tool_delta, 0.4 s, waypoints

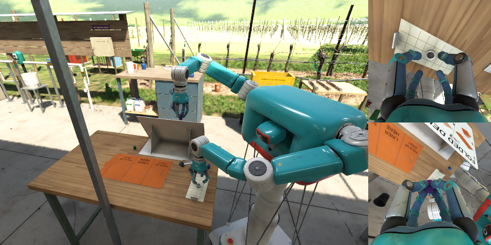R -21 416 852, 0 100 -1, 91 0 -42, 12, tips 0 -13 122, 12 0 123, 0 13 123, -14 0 123. L 70 703 692, 0 100 -1, -81 0 58, 47, tips 0 30 124, 30 0 123, 0 -30 123, -30 0 123. Base. Camera 762, 0 48 88, 100 1 0

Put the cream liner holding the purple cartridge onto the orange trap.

R500500500500500500488t500510495i485500492m500483491r515499492 L498500526500500500501t500501500i500500500m500500500r500500500
